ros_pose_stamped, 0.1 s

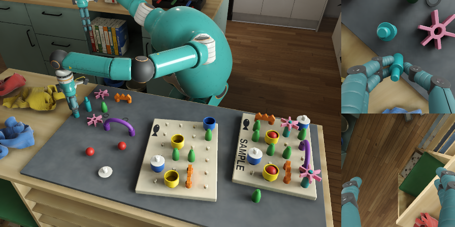R 364 -377 1057, 0 1 -100, 32 95 1, 126, tips 0 -75 146, 12 74 147, -12 74 147. L 632 68 907, -1 -4 -100, 16 99 -4, 13, tips 0 15 144, 12 -15 146, -12 -15 146. Base. Camera 820 1061 1661, -43 -63 -65, -82 57 -2
right_pose: {position: {x: 0.3636, y: -0.3772, z: 1.0572}, orientation: {x: -0.162, y: -0.987, z: -0.004, w: 0.000}}
right_gripper: {position: 0.1261}
right_thumb: {thumb_x: 0.0000, thumb_y: -0.0749, thumb_z: 0.1456}
right_index: {index_x: 0.0115, index_y: 0.0736, index_z: 0.1467}
right_middle: {middle_x: -0.0115, middle_y: 0.0736, middle_z: 0.1467}
left_pose: {position: {x: 0.6319, y: 0.0681, z: 0.9074}, orientation: {x: -0.078, y: -0.997, z: 0.018, w: 0.002}}
left_gripper: {position: 0.0128}
left_thumb: {thumb_x: 0.0000, thumb_y: 0.0148, thumb_z: 0.1439}
left_index: {index_x: 0.0115, index_y: -0.0148, index_z: 0.1455}
left_middle: {middle_x: -0.0115, middle_y: -0.0154, middle_z: 0.1458}
base: {forward: 0.0000, left: 0.0000, turn_left: 0.000}

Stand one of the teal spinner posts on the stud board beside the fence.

left_pose: {position: {x: 0.6318, y: 0.0688, z: 0.9114}, orientation: {x: -0.078, y: -0.997, z: 0.018, w: 0.002}}
left_gripper: {position: 0.0000}
left_thumb: {thumb_x: 0.0000, thumb_y: -0.0093, thumb_z: 0.1311}
left_index: {index_x: 0.0115, index_y: 0.0052, index_z: 0.1365}
left_middle: {middle_x: -0.0115, middle_y: 0.0054, middle_z: 0.1369}
